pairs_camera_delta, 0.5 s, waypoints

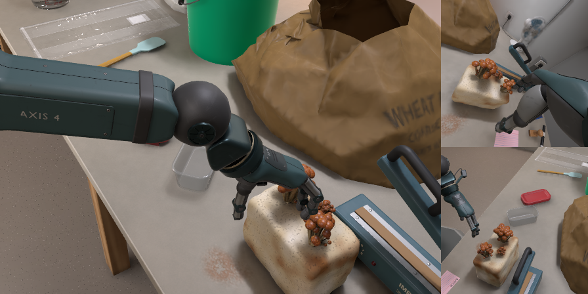R 77 94 733, -4 73 68, 99 -7 13, 84, tips 15 -3 124, 21 95 126, 4 97 125. Camera 814, 3 -73 -69

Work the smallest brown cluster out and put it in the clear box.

position x=+51 y=-39 z=+6 rotation rx=-4.2 ry=-6.0 rz=-5.7 grip=-33 thumb thumb_x=+0 thumb_y=+15 thumb_z=+0 index index_x=+0 index_y=-16 index_z=+0 middle middle_x=+0 middle_y=-16 middle_z=+0
